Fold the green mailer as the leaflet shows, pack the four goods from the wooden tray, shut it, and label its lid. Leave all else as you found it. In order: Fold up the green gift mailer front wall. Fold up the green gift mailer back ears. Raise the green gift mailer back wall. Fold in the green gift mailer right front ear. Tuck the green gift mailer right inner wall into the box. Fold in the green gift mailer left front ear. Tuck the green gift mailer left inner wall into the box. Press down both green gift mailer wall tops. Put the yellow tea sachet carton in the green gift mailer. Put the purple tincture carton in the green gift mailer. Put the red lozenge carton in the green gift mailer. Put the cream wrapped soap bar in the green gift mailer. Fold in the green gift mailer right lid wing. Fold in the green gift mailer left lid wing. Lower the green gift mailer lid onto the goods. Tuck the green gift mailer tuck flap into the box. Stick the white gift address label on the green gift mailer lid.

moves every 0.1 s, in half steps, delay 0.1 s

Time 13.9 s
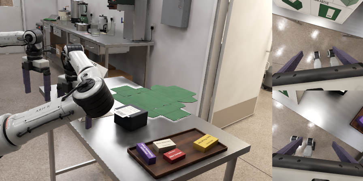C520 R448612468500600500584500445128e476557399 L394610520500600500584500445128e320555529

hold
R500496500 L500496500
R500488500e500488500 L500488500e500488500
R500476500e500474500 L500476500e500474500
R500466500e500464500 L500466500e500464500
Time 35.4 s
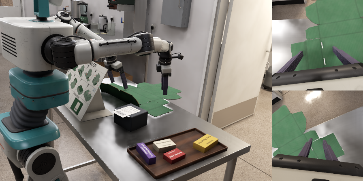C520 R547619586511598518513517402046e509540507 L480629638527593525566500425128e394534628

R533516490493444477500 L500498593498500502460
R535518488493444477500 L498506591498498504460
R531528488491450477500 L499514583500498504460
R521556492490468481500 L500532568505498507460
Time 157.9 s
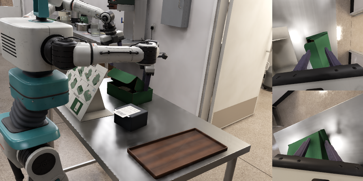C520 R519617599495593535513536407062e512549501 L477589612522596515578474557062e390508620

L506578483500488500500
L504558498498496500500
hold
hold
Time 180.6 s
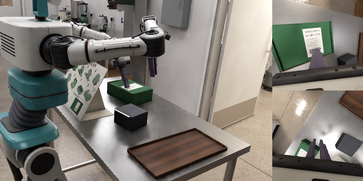C520 R527588561517597516456523413016e516534476 L494620598531591473560459432000e400544625

L500446500
L500454500
L500484498
hold
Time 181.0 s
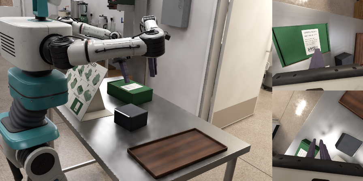C520 R527588561517597516456523413016e516534476 L494612598531591473561459432000e399541625

hold
R500500500500500500540 L473484531504500504540
R502500502500500500540 L445468563507498505540
R500500502500500500540 L432462576509498505540
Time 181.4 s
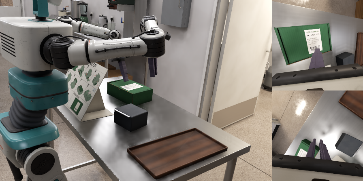C520 R528588561517597516456523413016e516534476 L490610602530592475561462431000e398540626

R500500502500500500540 L432464572509500507540
R502500500500500500540 L433464570507500509540
R502500500500500500531 L435462570507500509540e451472512
L434462572509500507540
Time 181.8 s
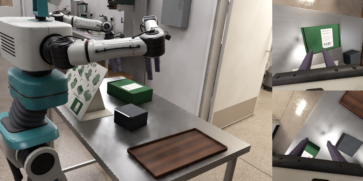C520 R528588562517597517456523413090e516534476 L475602618525595481564469429050e385535632

L432464572509498507530
L434464572509498509500
R500500502 L436464572509500509500
L439466567509500507500
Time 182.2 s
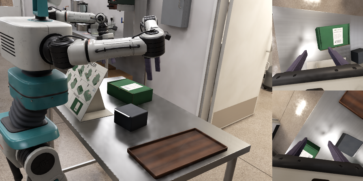C520 R528588562517597517456523413090e516534476 L462594633521597487565476428090e373530634

L446470558507498505500
L468480534
L489494511502500502500
Le504492498
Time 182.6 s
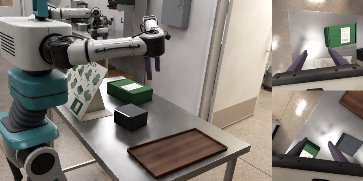C520 R528588562517597516456523413090e516534476 L451588645518598492567482428090e366528634

L502502500500500502500
hold
hold
hold
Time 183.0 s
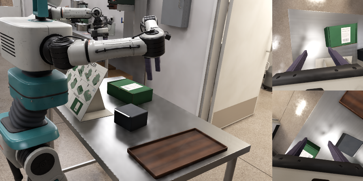C520 R528588562517597517456523413090e516534476 L452588645517598492567483428090e367527634

hold
hold
hold
hold
